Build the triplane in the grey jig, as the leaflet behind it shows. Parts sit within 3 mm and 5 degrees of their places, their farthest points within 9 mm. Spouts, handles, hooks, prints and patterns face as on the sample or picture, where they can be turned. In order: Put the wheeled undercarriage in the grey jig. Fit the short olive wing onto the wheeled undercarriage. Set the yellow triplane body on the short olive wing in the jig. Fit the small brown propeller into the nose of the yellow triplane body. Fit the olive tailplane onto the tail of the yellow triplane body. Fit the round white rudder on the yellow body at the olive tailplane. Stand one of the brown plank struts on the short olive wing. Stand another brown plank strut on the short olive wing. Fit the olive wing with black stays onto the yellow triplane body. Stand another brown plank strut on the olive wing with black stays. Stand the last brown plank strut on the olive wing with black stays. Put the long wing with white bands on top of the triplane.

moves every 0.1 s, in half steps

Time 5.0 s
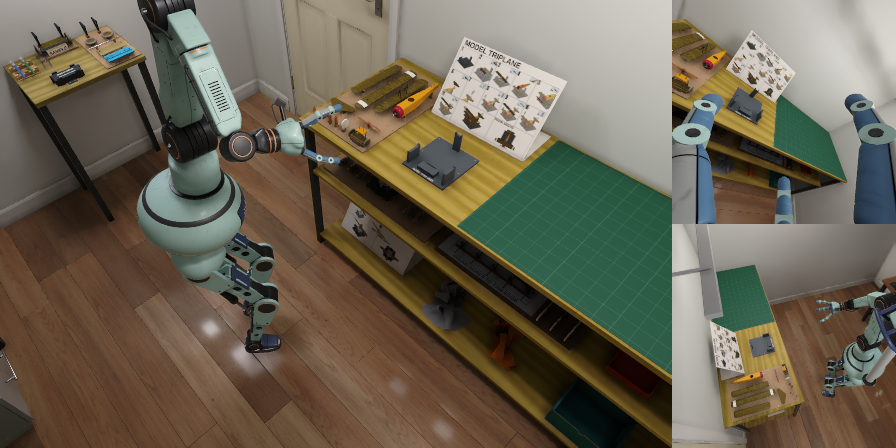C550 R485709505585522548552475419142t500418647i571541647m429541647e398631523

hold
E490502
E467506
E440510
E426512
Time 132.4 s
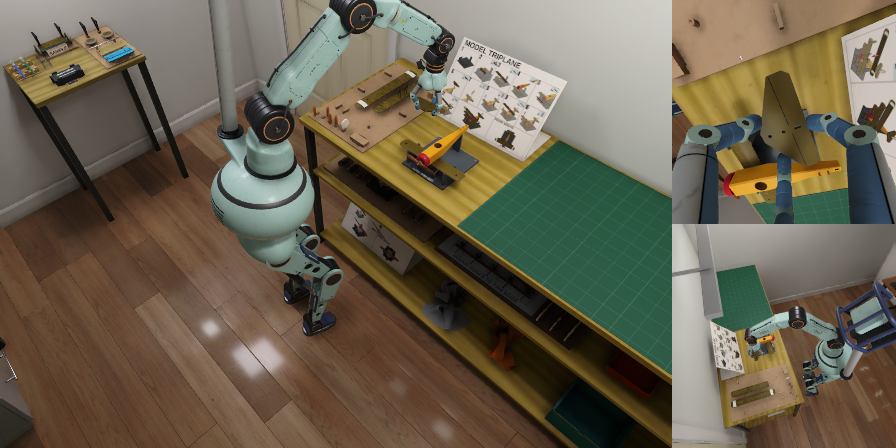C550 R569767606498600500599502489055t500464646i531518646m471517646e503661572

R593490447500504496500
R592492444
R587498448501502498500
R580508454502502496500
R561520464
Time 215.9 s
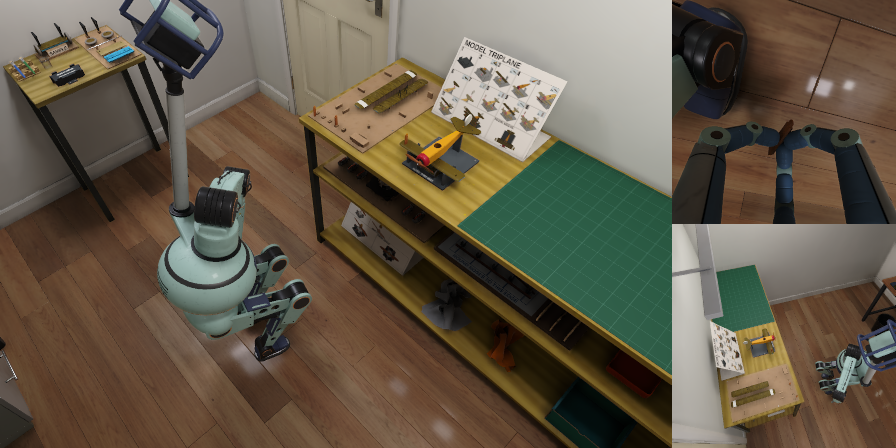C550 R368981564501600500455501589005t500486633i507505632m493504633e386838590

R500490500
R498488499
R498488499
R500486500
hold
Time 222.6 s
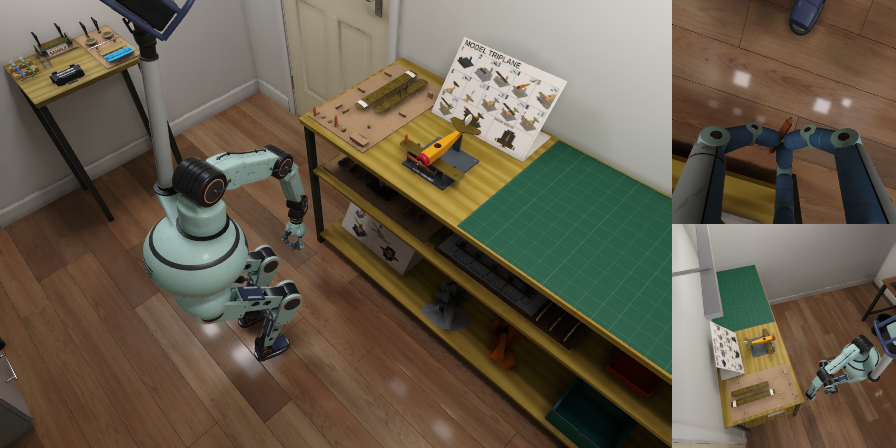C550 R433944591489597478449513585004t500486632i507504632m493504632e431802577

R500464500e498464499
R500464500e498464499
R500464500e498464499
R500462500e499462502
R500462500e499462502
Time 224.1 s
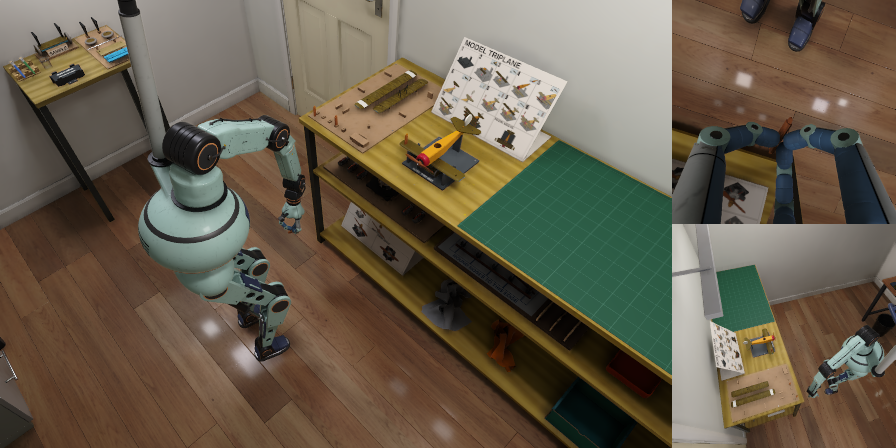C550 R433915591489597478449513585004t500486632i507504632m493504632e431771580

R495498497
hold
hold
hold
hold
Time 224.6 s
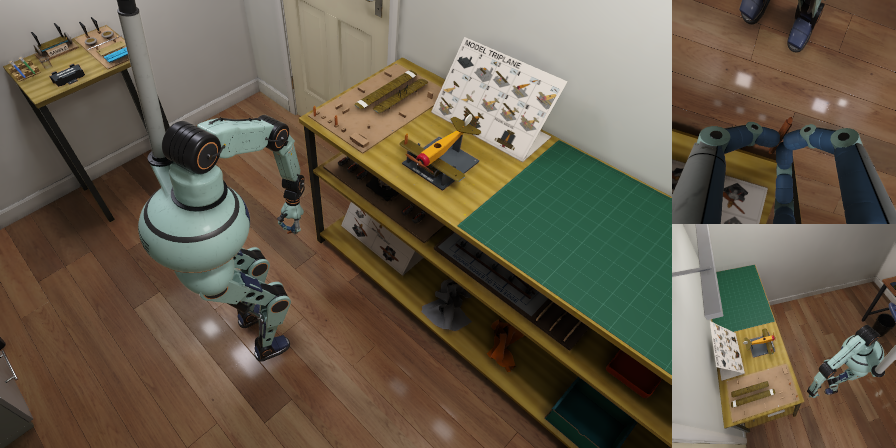C550 R433915591489597478449513585004t500486632i507504632m493504632e431771580

R503484499
R505468498502498501500
R508452497501494503500
R508438497501492503500
R511418497501492503500
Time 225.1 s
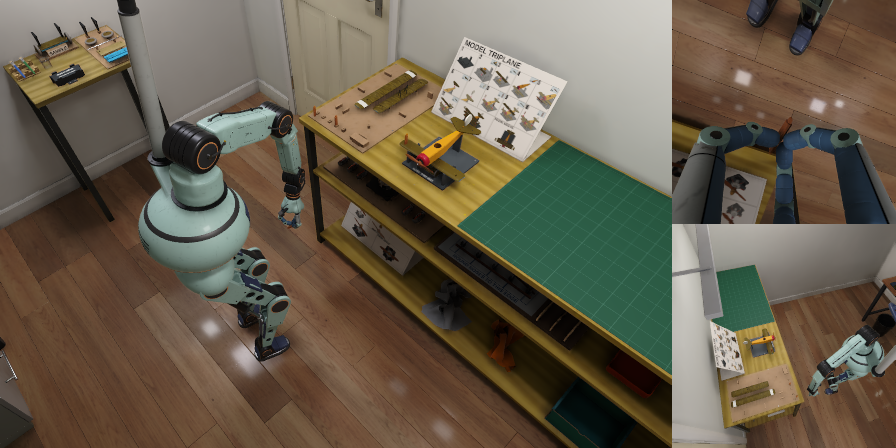C550 R434903590488597479445511583004t500486632i507504632m493504632e435760584

R513404496501490503500
R514396494500488504500
R514392494500488504500
R514390494502488505500
R514392494502488505500
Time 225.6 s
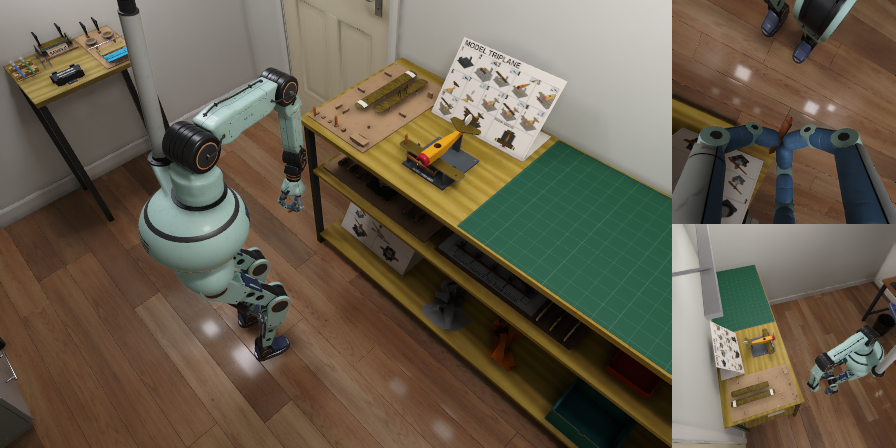C550 R437877589488597480437508577004t500486632i507504632m493504632e442731587

R516392495501488503500
R514394494501488503500
R516394495503488504500
R516394495504488502500
R517392493504488500500
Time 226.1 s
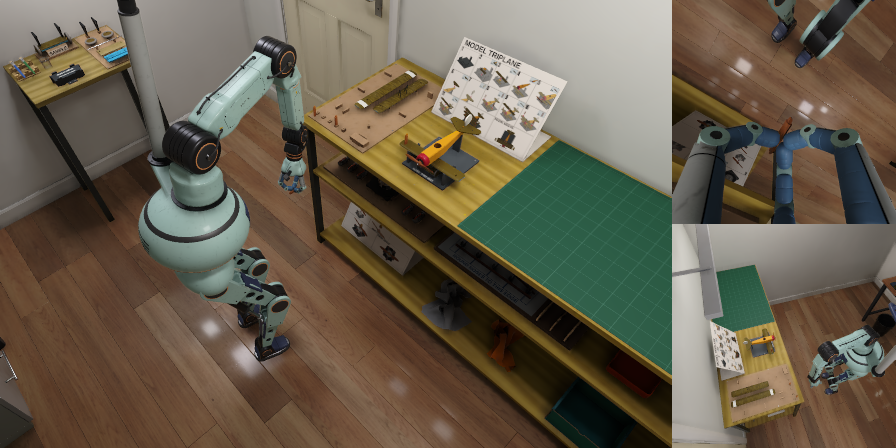C550 R442845587489598482427504569004t500486632i507504632m493504632e444701583

R519392494506488501500
R518394496506486501500
R518394496504486500500
R519392494505486498500
R519394494507486499500
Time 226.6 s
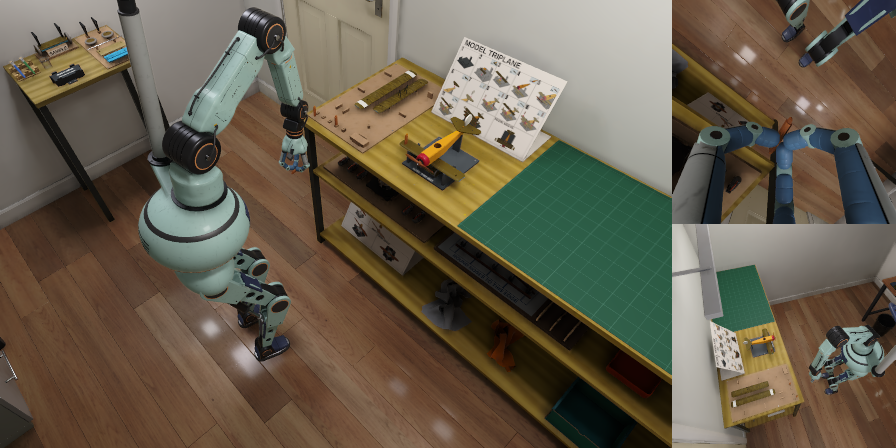C550 R447815585492599488419501559004t500486632i507504632m493504632e440674571

R519394494508486497500
R518396496506486496500
R523398498505486498500
R530400499505486498500
R539404502505484498500
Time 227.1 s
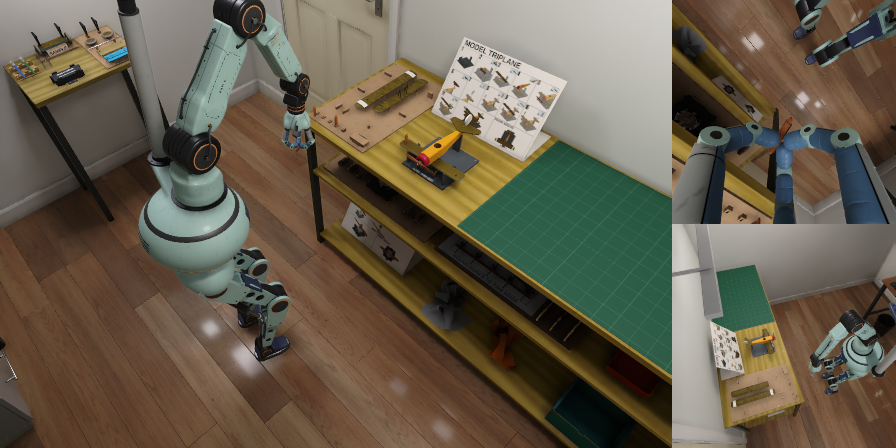C550 R454787585496600494412499547004t500486632i507504632m493504632e431652554

R548412507504482497500
R560422515501482498500
R567432519499482497500
R572448521496482498500
R576460523496482498500
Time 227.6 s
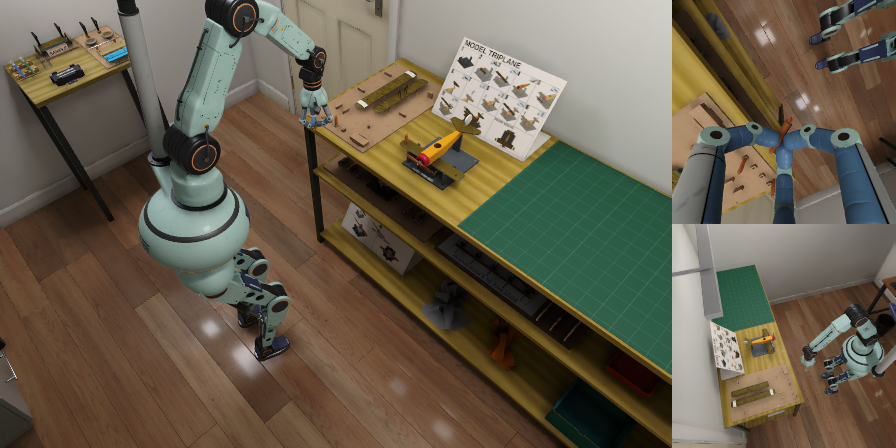C550 R471768589498600493405501531004t500486632i507504632m493504632e429646546

R571472523496484498500
R560482520496488498500
R542490515498492499500
R527494509498494499500
R513496505
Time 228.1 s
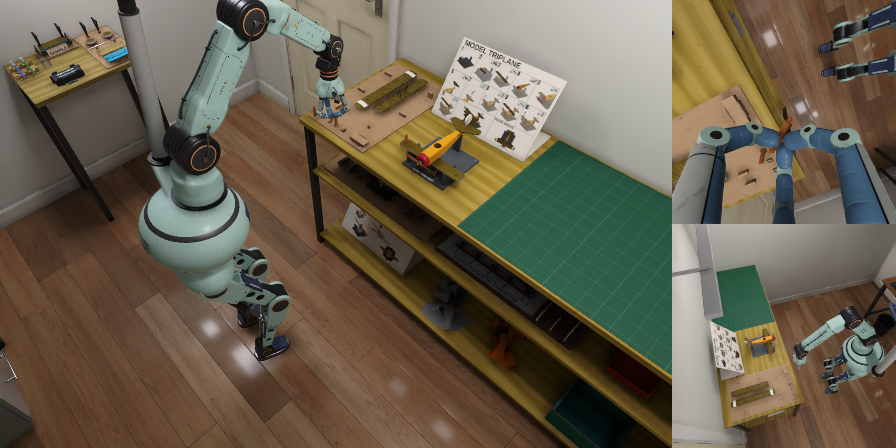C550 R484764593500600491403502523004t500486632i507504632m493504632e434651549

hold
hold
hold
B504500500
B513500500
B525500501
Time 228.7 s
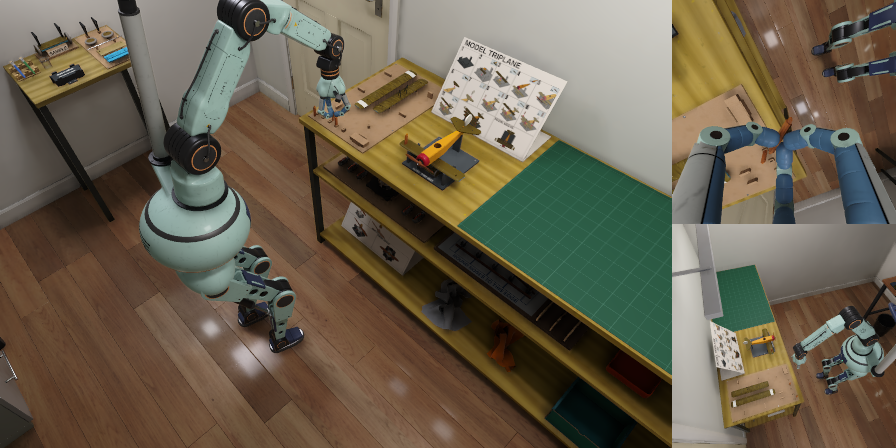C550 R485764594501600491403503523004t500486632i507504632m493504632e436651550

B538500501
B550499501
B557499501
B561500501
B562500501
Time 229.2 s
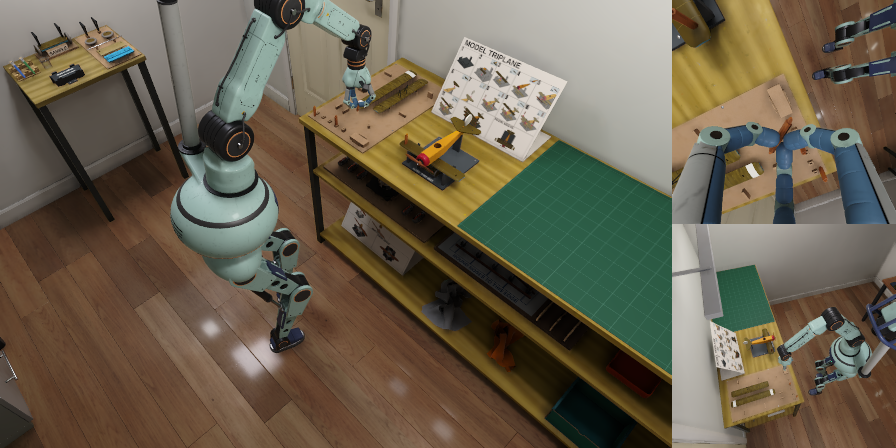C550 R508764608500600491403502522004t500486632i507504632m493504632e459651564

B560499501
B555499501
B547500501
B536500501
B523500500
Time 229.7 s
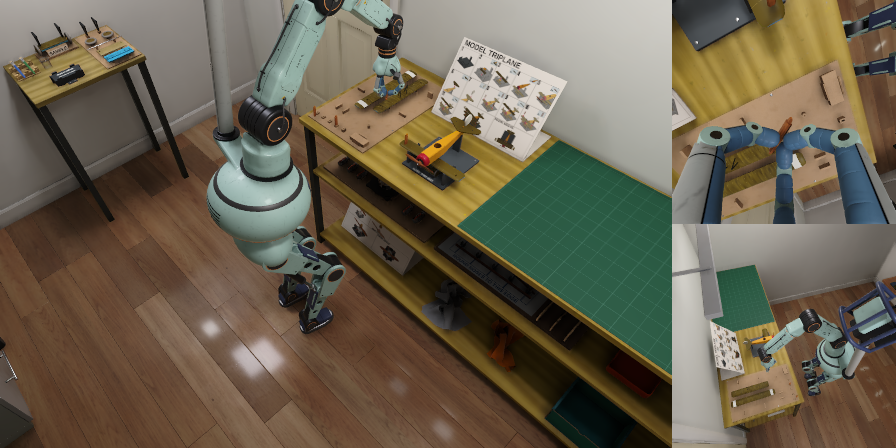C550 R533765623500600490402502522004t500486632i507504632m493504632e483651578

B509500500
hold
hold
hold
hold
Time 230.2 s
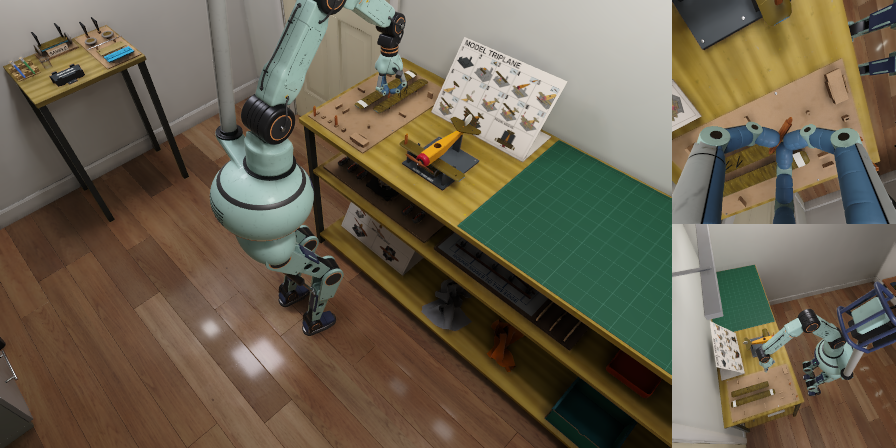C550 R534764623500600491402502522004t500486632i507504632m493504632e485651579

hold
hold
hold
hold
hold
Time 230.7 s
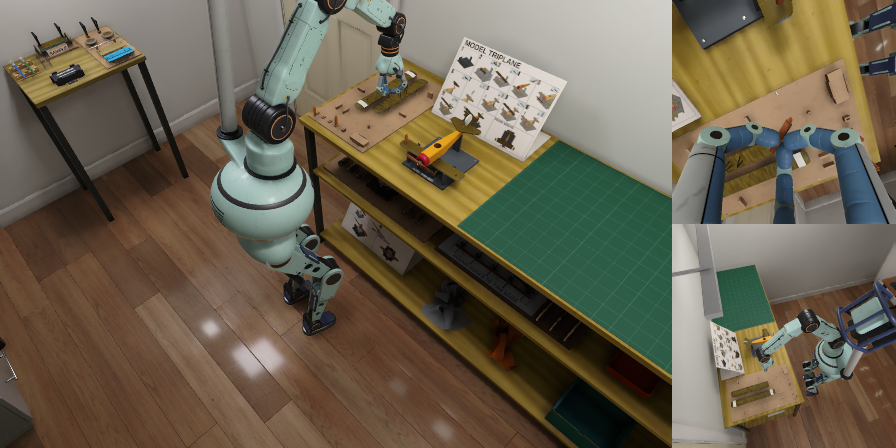C550 R534764623500600491402502522004t500486632i507504632m493504632e485651579

hold
hold
hold
R500514500
R500530500
R500548500
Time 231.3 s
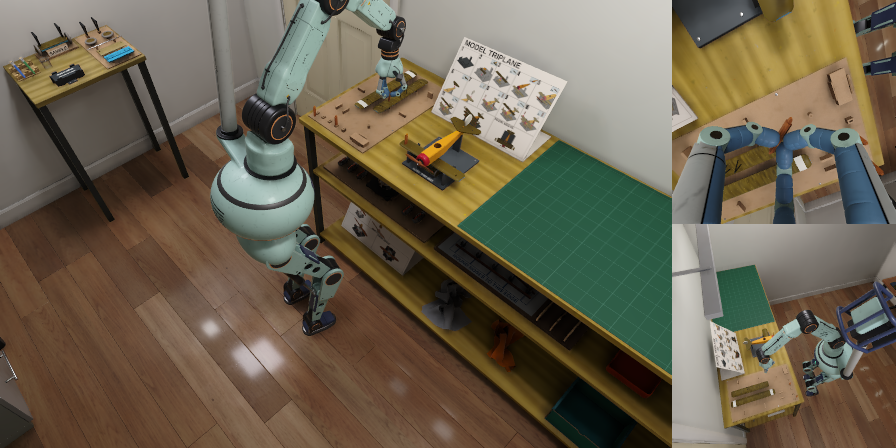C550 R534769623500600491402502522004t500486632i507504632m493504632e486652580

R498560499
R499572497
R499576497
R498574499
R498566499
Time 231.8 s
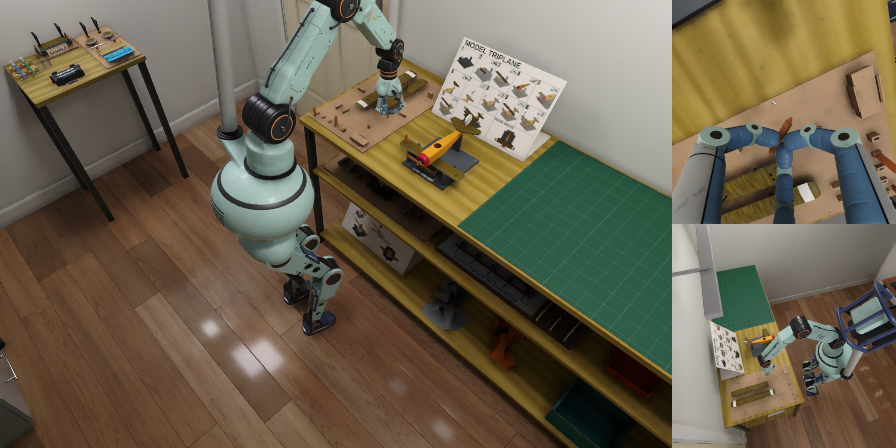C550 R534786623500600490402502522004t500486632i507504632m493504632e492661586

R500554500
R500544500
R500534500
R500524500
R500514500
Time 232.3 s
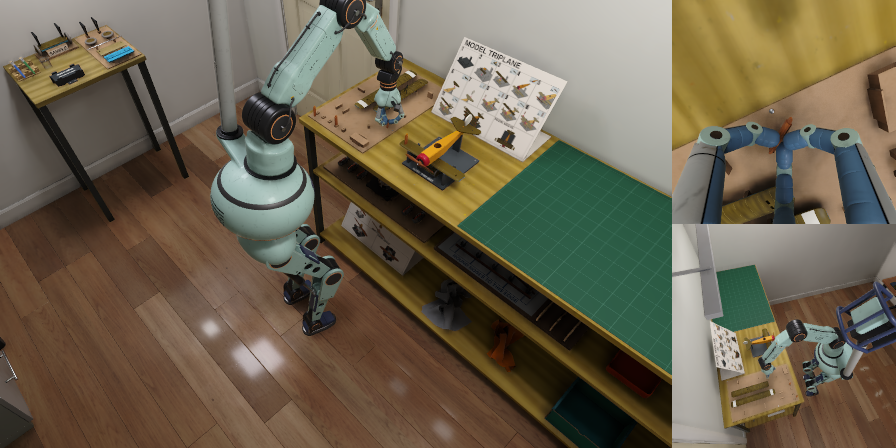C550 R534798623500600490402502522004t500486632i507504632m493504632e496668590

R500504500
hold
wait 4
R500506500
R500510500
R500512500502500501500
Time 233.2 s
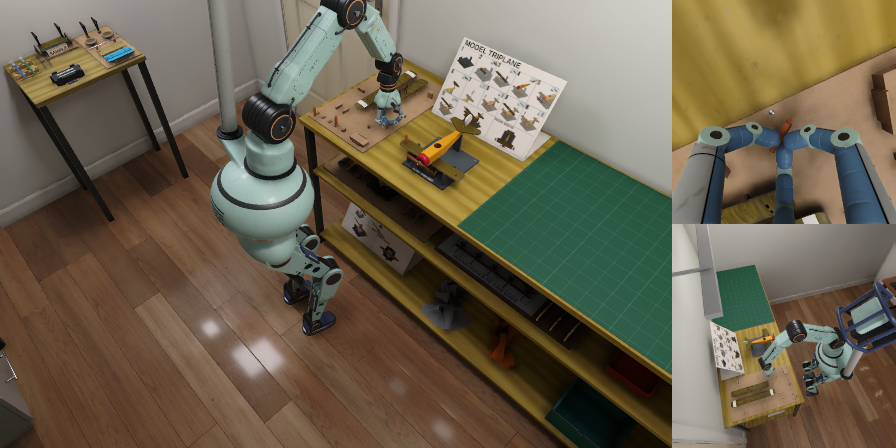C550 R534799623500600491402502522004t500486632i507504632m493504632e497668590

R500512500
hold
R500502500
hold
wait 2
Rt500501500i499499500m501499500
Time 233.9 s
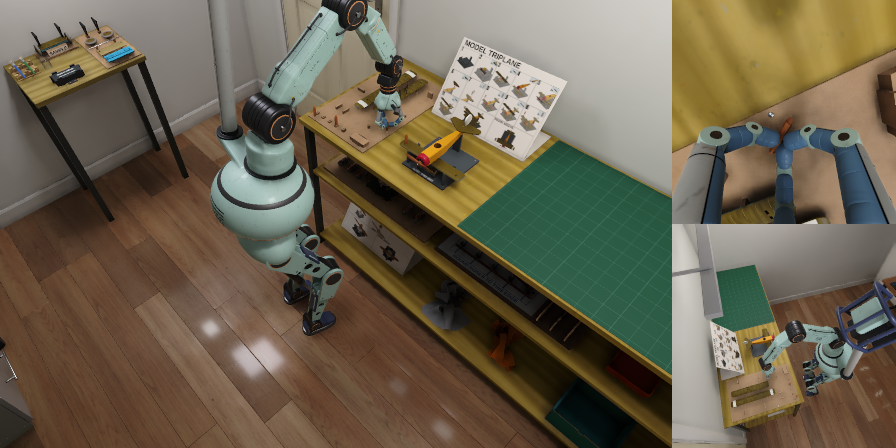C550 R534801623500600491402502522004t500486632i507504632m493504632e497669590

Rt500499500i499500500m501500500
Rt500498500i502501500m498501500
Rt500495500i504502500m496502500
Rt500494500i509505500m491505500
Rt500497500
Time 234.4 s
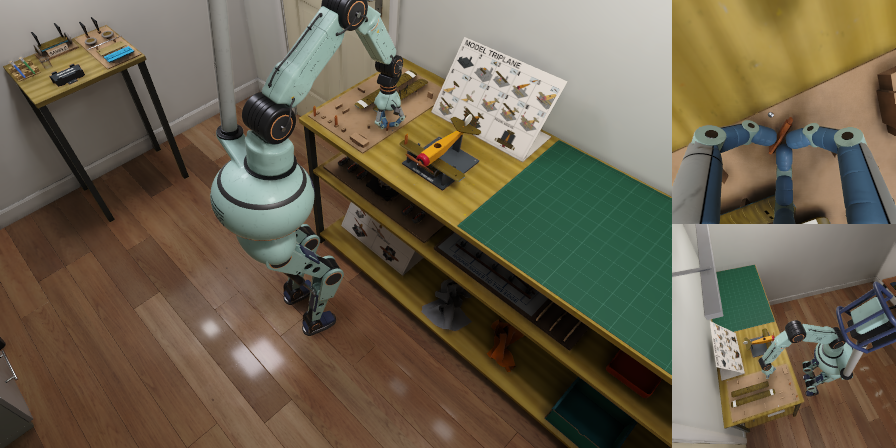C550 R534801623500600491402502522013t500481632i511507632m489507632e497669590

Rm494503500
hold
R500494500
R500484500
R500474500
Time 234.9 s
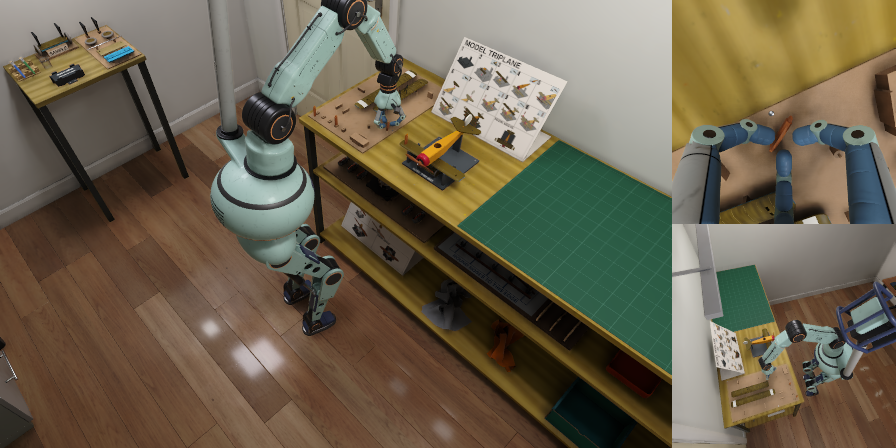C550 R534799623500600491402502522022t500480632i516510632m483510632e497668590

R500468500
R500462500
R500454500
R500456500
R500466500
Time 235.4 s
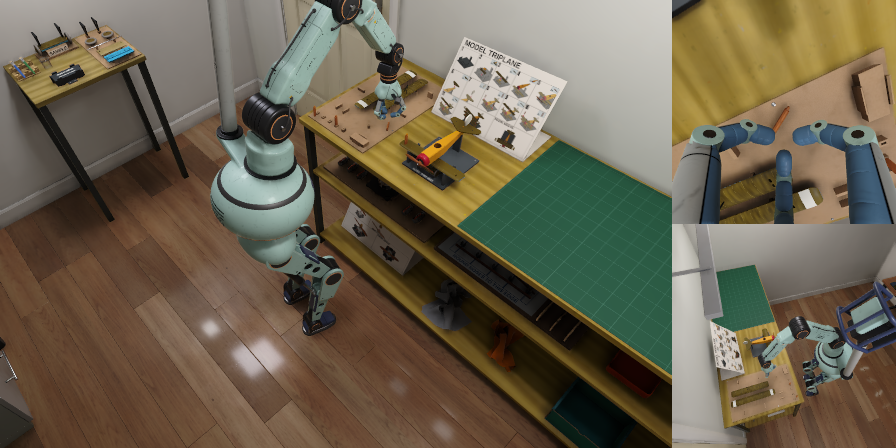C550 R534789623500600492402502522022t500480632i516510632m483510632e493662586

R500480500
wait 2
R500500500
hold
Rt500498503i503501503m498501503
Rt500485511i514508511m486508511
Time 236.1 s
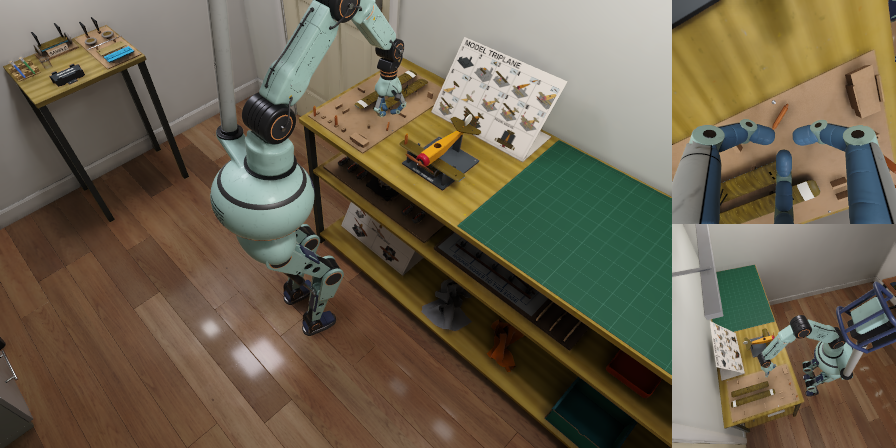C550 R534786623500600491402502522023t500480632i516510632m483510632e492661586

Rt500465516i534519516m467519516
Rt500447511i546526511m454527511
Rt500456503i540523503m460523503
Rt500474497m477513497
Rm491505497
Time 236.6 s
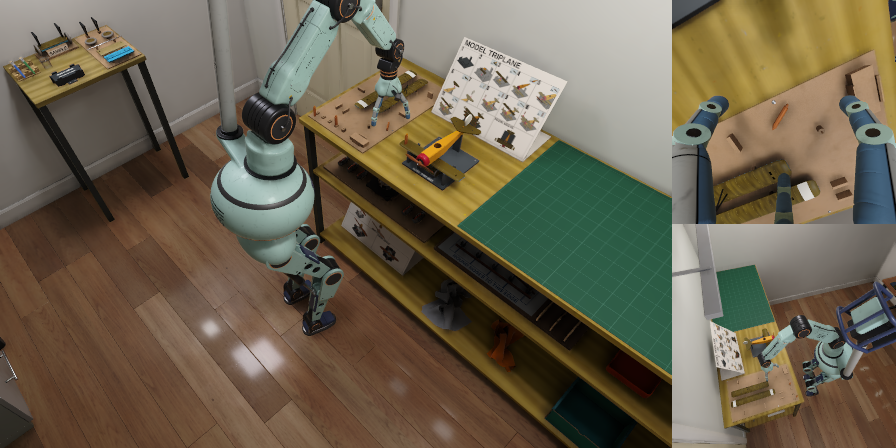C550 R534786623500600491402502522142t500421648i569539648m432539648e492661586

hold
hold
R500500500501516498500t500504501i496498500m504498500
R500500500500534496500t500514500i490494499m510494500
R500500500498550495500i491495499m510494500
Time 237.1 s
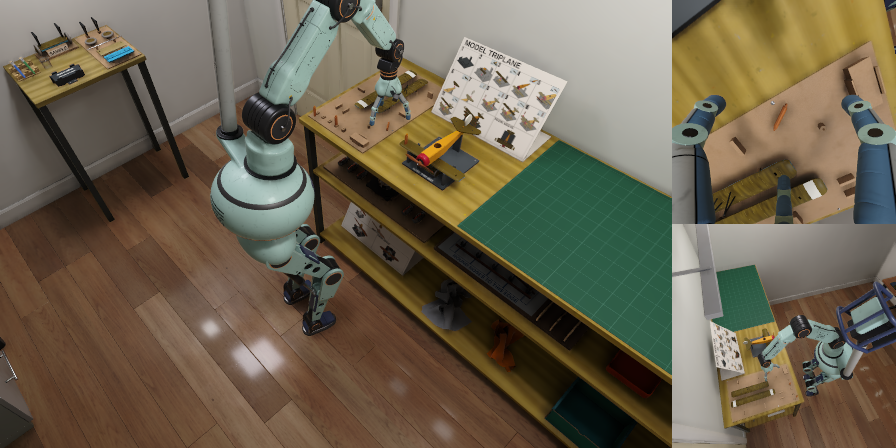C550 R534786623500600492406503534135t500425647i566538648m434538647e492660585

R500500500499566493500t500509499i492495499m509495499
R500500500500584491500t500505500i491495500m509495500
R500500500500596491500t500504500i490494500m510494500
R502500501500604491500t500505500i490494500m510494500
R502500501500608491500t500506500i490494500m510494500
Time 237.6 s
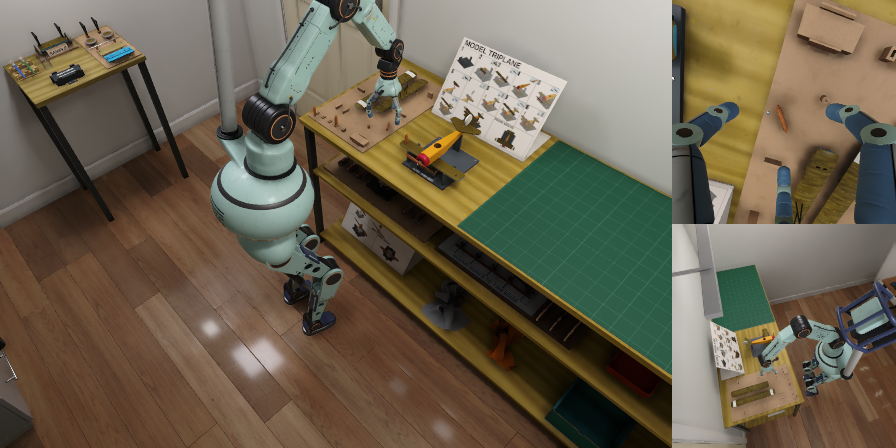C550 R534786623500600491459508591104t500437647i551529647m450529647e492661586

R500500500500608491500t500507500i490494500m510494500
R498500499499608488500t500508500i490494500m510494500
R500500500499610488500t500509500i490494500m510494500
R500500500498608490500t500509500i489494500m511494500
R500500500500604491500t500508500i489494500m511494500
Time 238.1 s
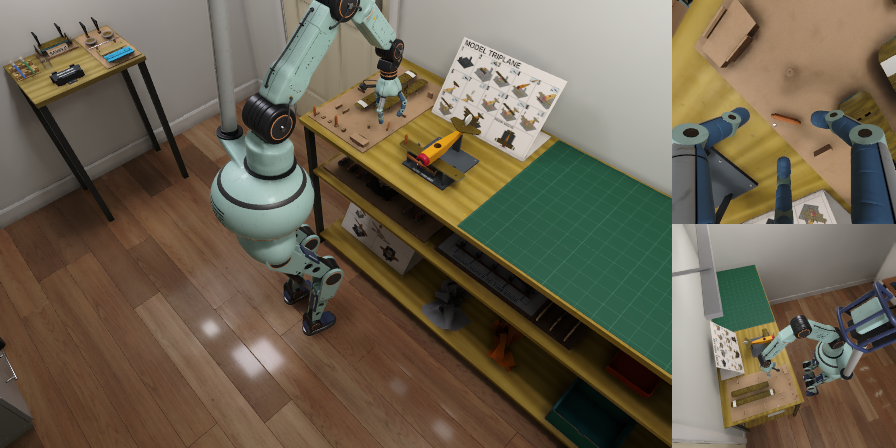C550 R534786623500600491557507582072t500450647i536520647m465520647e492661586

R500500500500602491500t500511500i489494500m511494500
R500500500500592491500t500512500i489494500m511494500
R500500500500582491500t500512500i489494500m511494500
R500500500499570493500t500512500i489494500m511494500
R500498500501558494500t500512500i495497500m505497500
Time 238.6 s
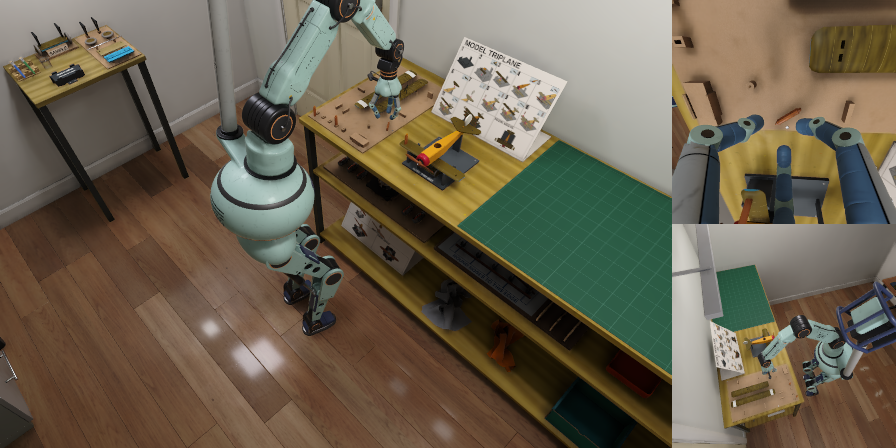C550 R534786623500600492599501514035t500467647i519511647m481511647e492660586

R500496500507546495500t500512500i495497500m505497500
R499492497514536496500t500512500i496498500
R500490496518532496500t500503498i493496497m507496497
R501490494518532496500t500512494i482489490m518490490
R500492496517532498500t500504499i496497498m504497498
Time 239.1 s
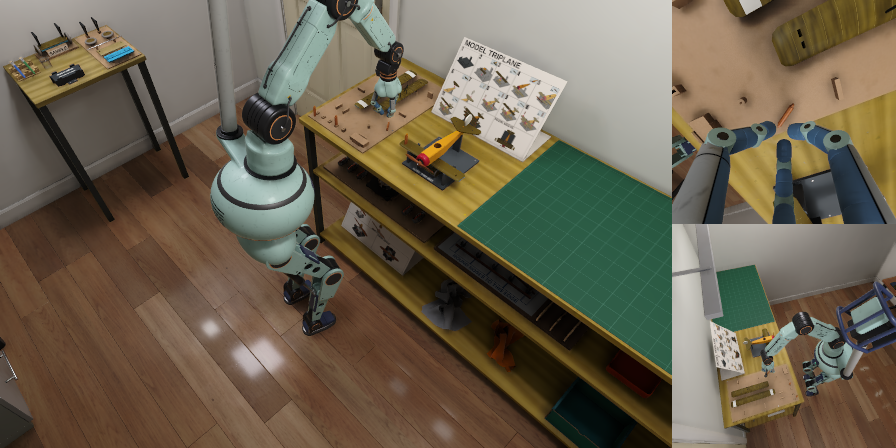C550 R534784622503600503597498477008t500483644i508505644m492505644e491656581

R499494497519532499500t500511496i490494494m509494494
R500494496518532500500t500515493i482491487m517491487
R500494496518532500500t500496503i507505504m493505504
R499496497520532501500
R499498497519530503500
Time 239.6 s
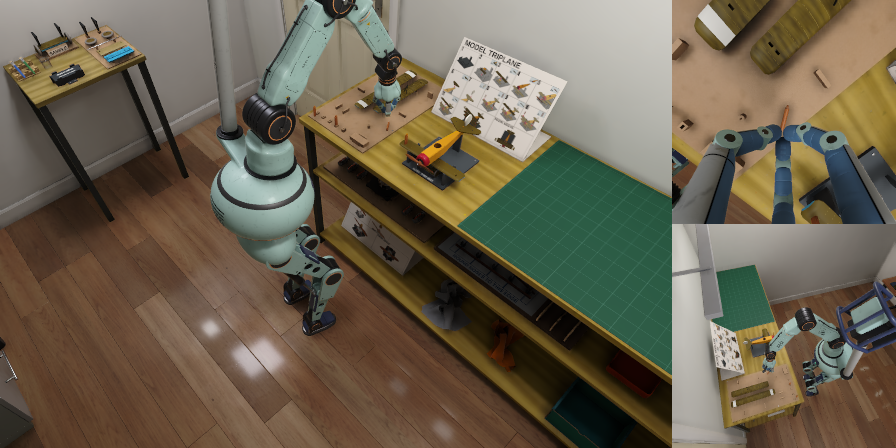C550 R534782622506598519586505449008t500486645i510505645m490505645e489652576

R499498497520530504500
R499498497520530504500
R500500496520532506500m499501500
R502504496519530508500
R501506498520530508500i500501500
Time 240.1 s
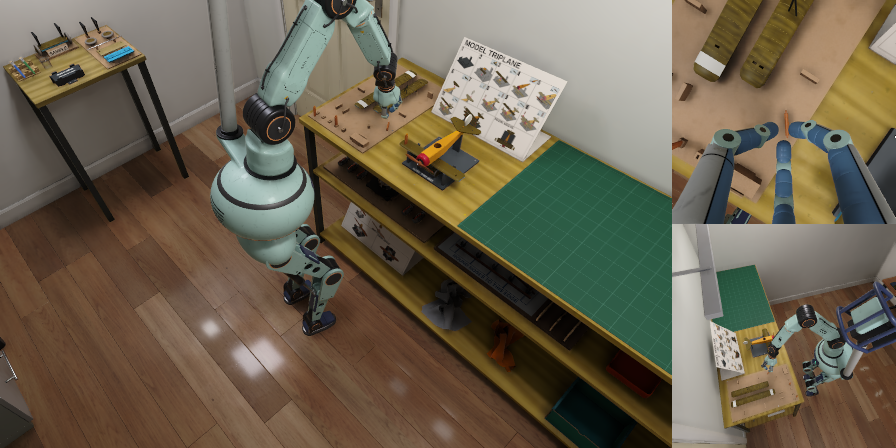C550 R534782621509593535568520429015t500484646i513507647m486508647e490651572

R501506498520530508500
R500506496522530509500
R499508497521530511500
R501510498521528511500
R501512498521528511500
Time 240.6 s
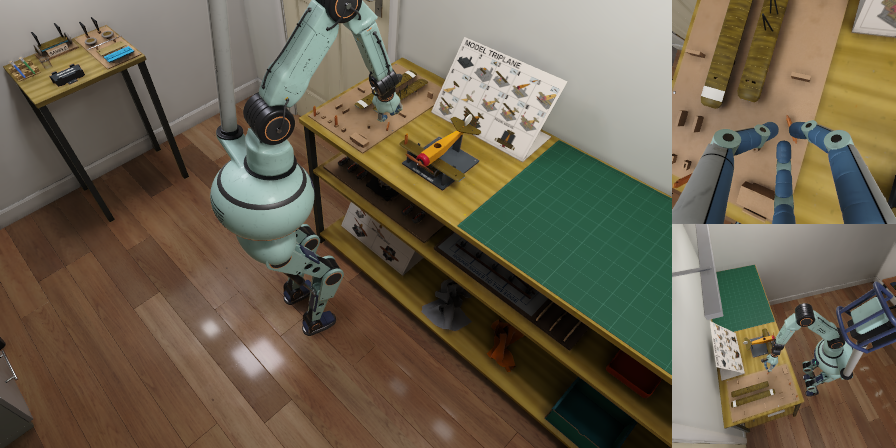C550 R534784621512586549544540420016t500484646i513508647m486508646e494653570

R502512496522528514500
R502514496522526514500
R501516498522526514500
R501518498523526517500
R500518496522526518500
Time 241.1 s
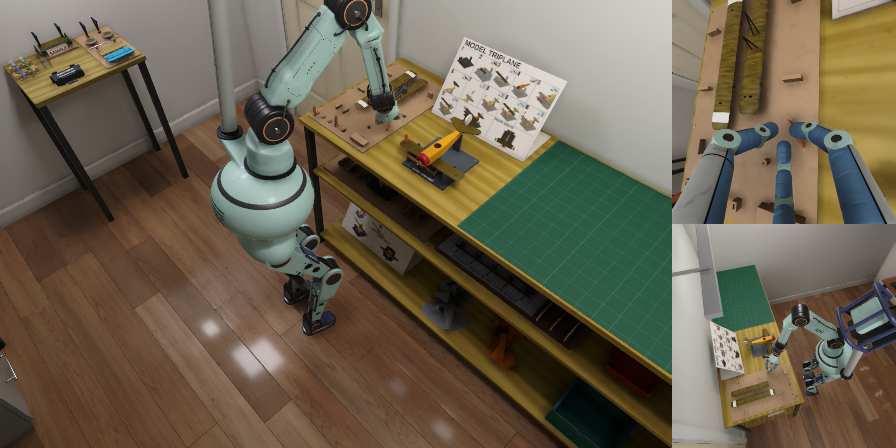C550 R535788620515576563517560422016t500484646i513508647m486508646e500658569

R500518496522524518500
R501518498521522516500
R501516498519518515500
R499514497516514513500
R499512497512512511500
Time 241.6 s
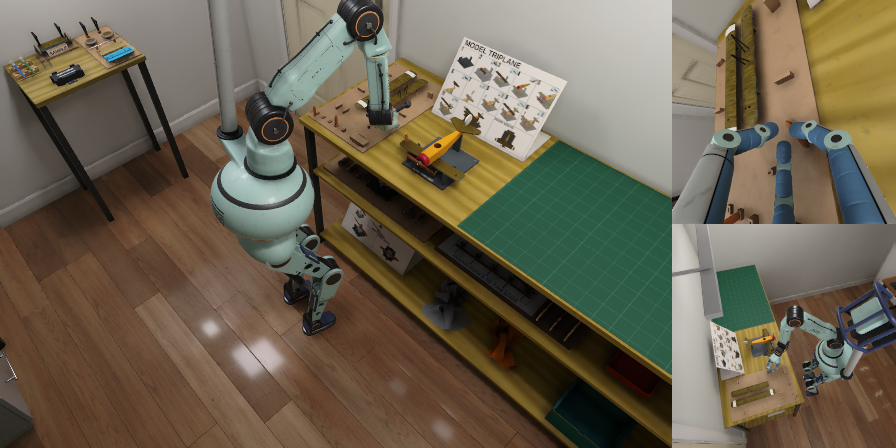C550 R535793620517566573493574434016t500484646i513508647m486508646e508666569

R501510498509510509500
R500506500506506505500
R500502500
R500502500502500501500
hold
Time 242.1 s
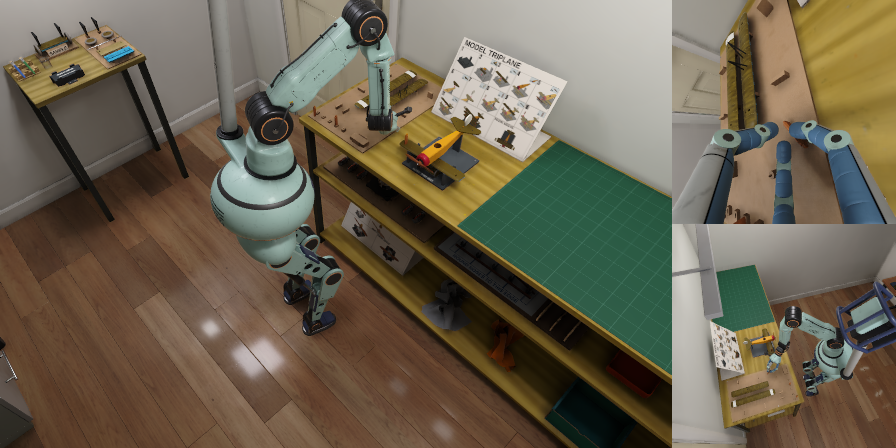C550 R535794620517564575487577438016t500484646i513508647m486508646e511669568

R500500500
hold
hold
R498508499
R498518499497500501500
R501520498
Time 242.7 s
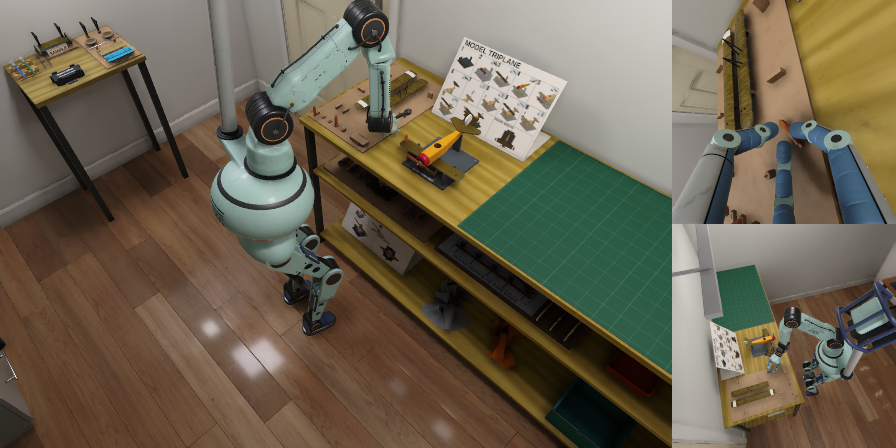C550 R535796619517564575486577437016t500484646i513508647m486508646e512670569

R500514500
R500508500
hold
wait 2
R500502500
hold
